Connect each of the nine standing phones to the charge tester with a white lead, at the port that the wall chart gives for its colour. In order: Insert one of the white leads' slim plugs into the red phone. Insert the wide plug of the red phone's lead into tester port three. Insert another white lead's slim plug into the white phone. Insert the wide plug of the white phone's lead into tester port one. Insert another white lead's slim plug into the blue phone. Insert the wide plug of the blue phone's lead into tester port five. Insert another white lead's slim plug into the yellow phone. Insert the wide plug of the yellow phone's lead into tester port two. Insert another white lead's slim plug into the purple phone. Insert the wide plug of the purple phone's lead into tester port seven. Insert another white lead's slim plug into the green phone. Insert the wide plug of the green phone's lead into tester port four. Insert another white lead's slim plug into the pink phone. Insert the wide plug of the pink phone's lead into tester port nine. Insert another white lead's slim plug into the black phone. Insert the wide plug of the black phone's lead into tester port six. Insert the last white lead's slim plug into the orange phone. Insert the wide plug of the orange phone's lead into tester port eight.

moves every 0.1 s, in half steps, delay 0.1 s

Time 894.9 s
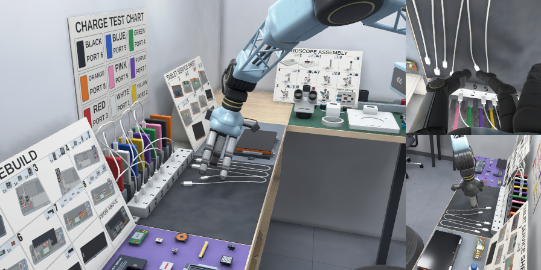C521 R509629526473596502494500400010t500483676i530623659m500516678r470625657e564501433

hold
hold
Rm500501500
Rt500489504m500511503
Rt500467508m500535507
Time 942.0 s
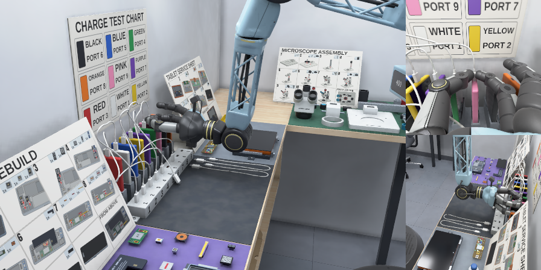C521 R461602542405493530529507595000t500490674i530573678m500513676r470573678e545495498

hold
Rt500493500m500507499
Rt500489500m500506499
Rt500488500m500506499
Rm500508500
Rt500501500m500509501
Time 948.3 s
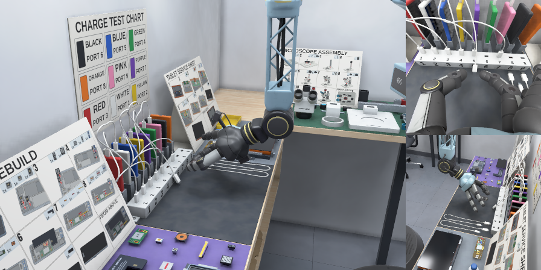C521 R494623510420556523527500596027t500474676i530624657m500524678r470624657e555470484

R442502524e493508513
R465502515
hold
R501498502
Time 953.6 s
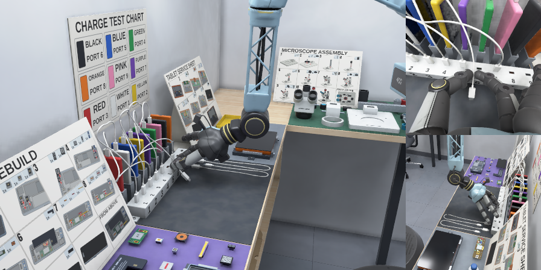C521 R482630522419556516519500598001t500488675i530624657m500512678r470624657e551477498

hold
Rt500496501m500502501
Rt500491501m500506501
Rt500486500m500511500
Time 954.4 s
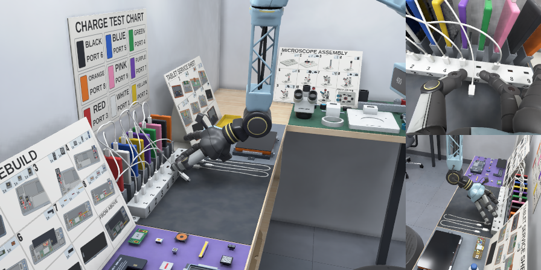C521 R484629522419556516519500598027t500474676i530624657m500524678r470624657e551476497

R553486484500510500500
R554490481500512500500
R549492481500510500500
R531496489500506500500e504496475
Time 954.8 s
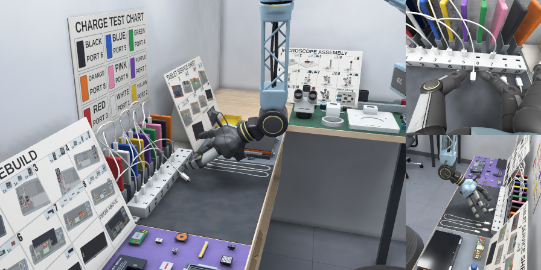C521 R495626518420556521525500597027t500474676i530624657m500524678r470624657e553473493

R510498497e501502486
hold
hold
hold
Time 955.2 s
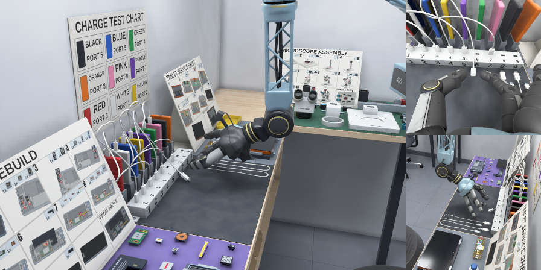C521 R498626518420556522527500596027t500474676i530624657m500524678r470624657e553472490

hold
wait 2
Re502502478
Re502506455
Re504508445
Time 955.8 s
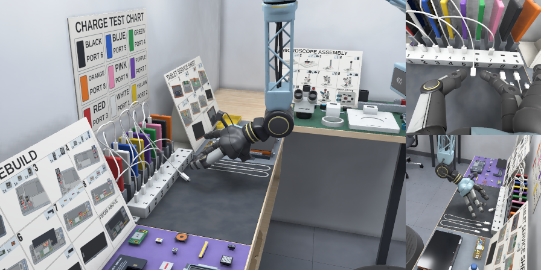C521 R498626518420556522527500596027t500474676i530624657m500524678r470624657e553472489

Re505510444
Re506512446
Re506512446
Re507514448
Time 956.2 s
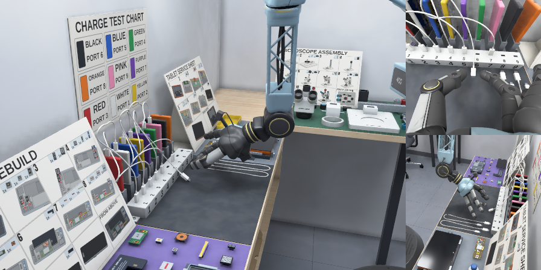C521 R498626518420556522527500596027t500474676i530624657m500524678r470624657e554474478

hold
hold
hold
hold
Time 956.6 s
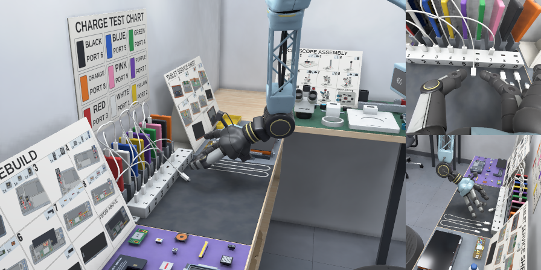C521 R498626518420556522527500596027t500474676i530624657m500524678r470624657e555476471

hold
R492504502498500488500t500503500m500497500
R486508503493500476500t500505499i500499502m500493498r500499501e511462524
R482510505492500470500t500501500i500501500m500498500r500500499
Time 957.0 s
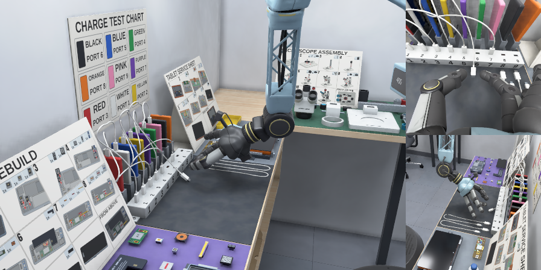C521 R497626518422559522527500596027t500474676i530624657m500524678r470624657e556475472

R482510505491500468500t500503499i500500501m500496499r500499500
R481510506491500468500t500500501m500501501r500501499
R482510505491500468500
R481510504491498468500
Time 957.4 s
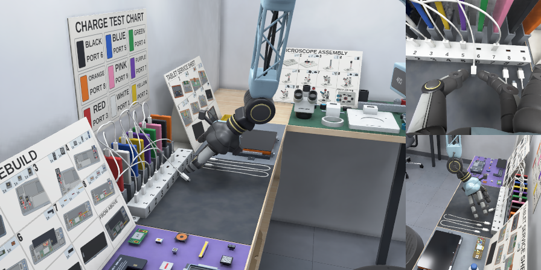C521 R494629519437575518527500596019t500477675i530624657m500520677r470624657e558467480

R481510504491498468500i500501499
R481510506491500468500
R481512506491500468500
R481512506491498468500
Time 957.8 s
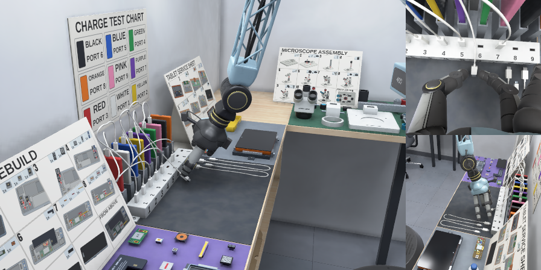C521 R490632519455589513527499596021t500477676i530625657m500521678r470625657e558463493

R482512505490498471500
R487514505492500482500
R492516502496500493500
R496514500
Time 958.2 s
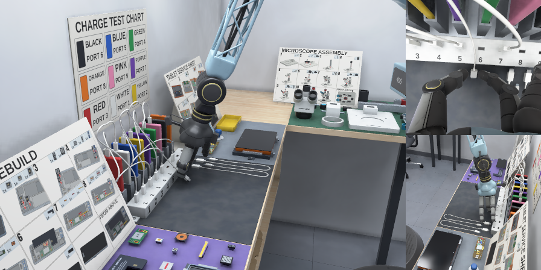C521 R487635520473596508526500596021t500477676i530625657m500521678r470625657e556465506

R497510499
hold
R500502500
hold
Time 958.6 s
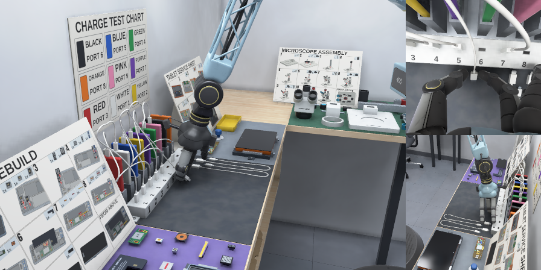C521 R486637521474596507526500597021t500477676i530625657m500521678r470625657e555467508

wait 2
R499498503t500505500m500496500
Rt500506500m500495500
R499498503t500506500m500495500
Rt500506500m500495500
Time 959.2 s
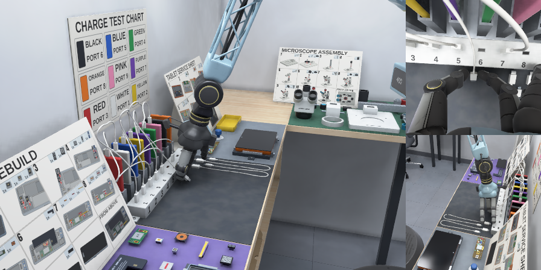C521 R486637521474596507526500597016t500479676i530625657m500518678r470625657e555467508

Rt500505498i500499501m500493497r500499501
Rt500512494i500494505m500481491r500494505
Rt500519491i500493506m500470485r500493506
Rt500520490i500493506m500469484r500493506
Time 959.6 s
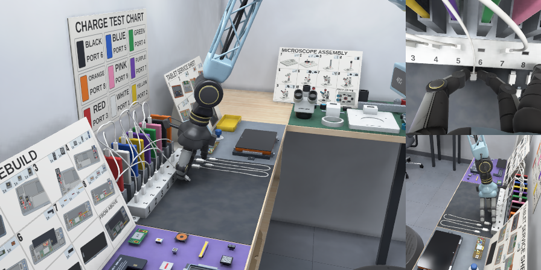C521 R486637521474596507526500597011t500482676i530624658m500517678r470624658e555467508

Rt500520491i500492506m500469484r500492506
Ri500492506r500492506
Ri500492506r500492506
Ri500492505r500492505
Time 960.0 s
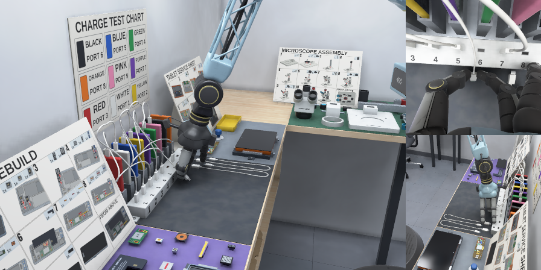C521 R486637521474596507526500597009t500483675i530616664m500516678r470614666e555467508

R499496498i500492505r500492505
R501488497i500492505r500493504
R503480498i500492505r500493504
R506474499i500492505r500494503
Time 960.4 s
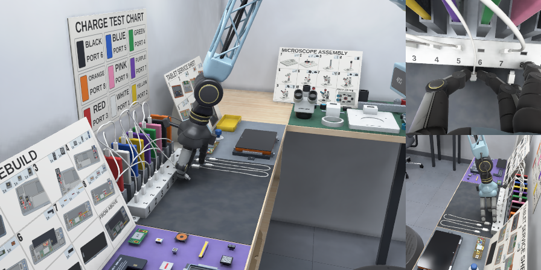C521 R486636521474596508526499597009t500483675i530609669m500516678r470605672e556466507

R504480500i500492505
Ri500493504r500496502
hold
Rr500497501
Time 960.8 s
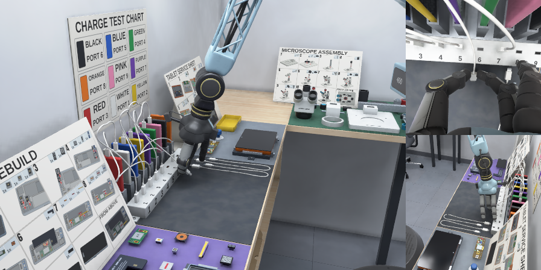C521 R487632521474596507526500597009t500483675i530600674m500516678r470599675e558463508

hold
hold
R513474515501510502500t500522490i500499500m500465482r500499500
R524454530503520505500t500523489m500463480
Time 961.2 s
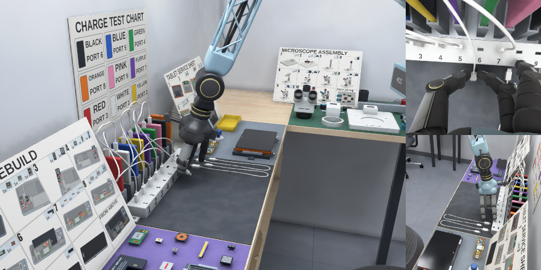C521 R487632521474596507527500596009t500483675i530598675m500516678r470596676e558463508

R524454539505526513500i500499500m500463479
R520472544509526520500t500524488i500498501
R517484546511524524500m500463479
R515486547515522526500e499512409
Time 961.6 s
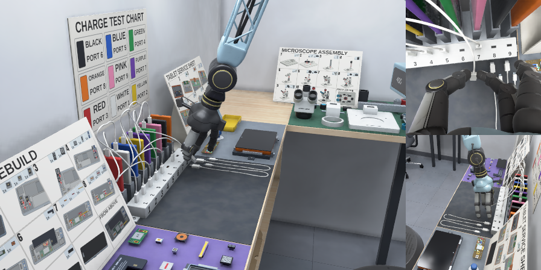C521 R492624530465592517544500590009t500483675i530596676m500516678r470595676e562456500

R513490548517518527500i500499500e494526396
R512494546520516528500e489540396
R510496547521514529500e486552402
R509496548521510529500e484562410
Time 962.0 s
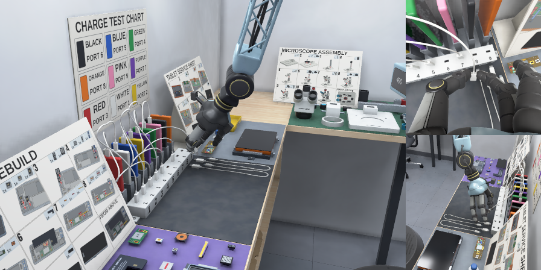C521 R494621541451581532555500583009t500484675i530594676m500516678r470595676e561460484

R505498545524504530500e480570424
R503500542524500530500e475578440
R501502538521492529500e472580458
R499504535520486528500e469582478
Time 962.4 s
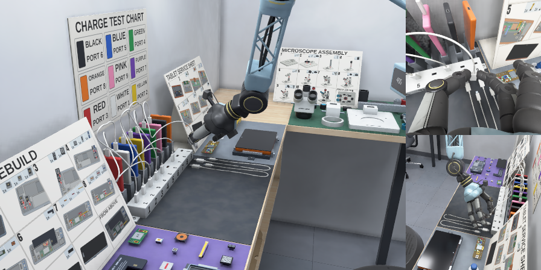C521 R495620550436564544557500582009t500484675i530595676m500516678r470595676e557472470

R498504529517480527500
R494506522515476526500
R494506517510472522500
R493506513508470518500
